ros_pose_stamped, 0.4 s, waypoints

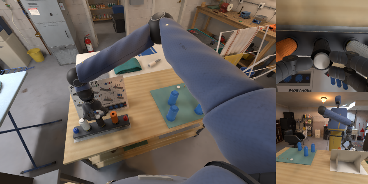R 584 195 169, 1 0 -100, -8 100 0, 28, tips 0 -28 159, 15 22 160, -15 23 161. Head -9 48. Camera 136 -14 881, 66 -11 -74, -16 -99 0
pose: {position: {x: 0.5836, y: 0.1953, z: 0.1690}, orientation: {x: -0.041, y: 0.999, z: 0.002, w: 0.003}}
gripper: {position: 0.0276}
thumb: {thumb_x: 0.0000, thumb_y: -0.0278, thumb_z: 0.1594}
index: {index_x: 0.0152, index_y: 0.0218, index_z: 0.1602}
middle: {middle_x: -0.0152, middle_y: 0.0228, middle_z: 0.1606}
head: {pan: -0.161, tilt: 0.835}

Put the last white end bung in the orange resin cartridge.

pose: {position: {x: 0.5839, y: 0.1955, z: 0.1691}, orientation: {x: -0.041, y: 0.999, z: 0.002, w: 0.003}}
gripper: {position: 0.0378}
thumb: {thumb_x: 0.0000, thumb_y: -0.0307, thumb_z: 0.1593}
index: {index_x: 0.0152, index_y: 0.0295, index_z: 0.1602}
middle: {middle_x: -0.0152, middle_y: 0.0296, middle_z: 0.1606}
head: {pan: -0.160, tilt: 0.833}
